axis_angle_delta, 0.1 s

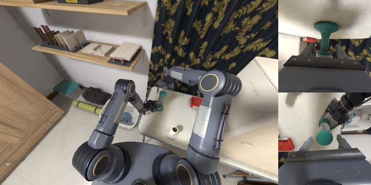R 570 -129 245, 0 0 -100, 14 99 0, 84. L 559 -114 73, 53 -71 -45, 80 60 0, 76. Base. Camera 50 9 842, 64 8 -77, 13 -99 0

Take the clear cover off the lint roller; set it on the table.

right position: 0.0 -0.1 -2.1; rotation: 0.22 -0.82 0.53 0.1
left position: 1.2 -1.5 -1.0; rotation: 0.27 -0.01 0.96 0.1
base: 0.0 0.0 0.0
